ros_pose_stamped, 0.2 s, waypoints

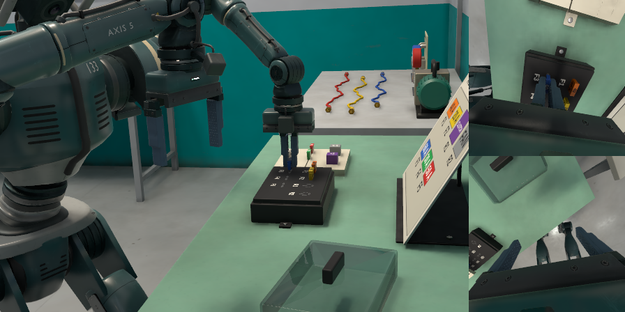R 416 2 244, 0 0 -100, 0 -100 0, 110. L 256 479 76, 0 0 -100, 90 44 0, 8. Base. Camera 1082 -652 486, -64 72 -27, 76 65 -6
right_pose: {position: {x: 0.4163, y: 0.0020, z: 0.2436}, orientation: {x: -1.000, y: 0.000, z: 0.000, w: 0.000}}
right_gripper: {position: 0.1100}
left_pose: {position: {x: 0.2559, y: 0.4790, z: 0.0761}, orientation: {x: -0.528, y: -0.849, z: -0.002, w: 0.001}}
left_gripper: {position: 0.0076}
base: {forward: 0.0000, left: 0.0000, turn_left: 0.000}

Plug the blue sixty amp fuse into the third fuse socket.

right_pose: {position: {x: 0.4167, y: 0.0026, z: 0.2433}, orientation: {x: -1.000, y: 0.000, z: 0.000, w: 0.000}}
left_pose: {position: {x: 0.2559, y: 0.4791, z: 0.0670}, orientation: {x: -0.528, y: -0.849, z: -0.001, w: 0.000}}
left_gripper: {position: 0.0000}
base: {forward: -0.0001, left: 0.0001, turn_left: 0.000}
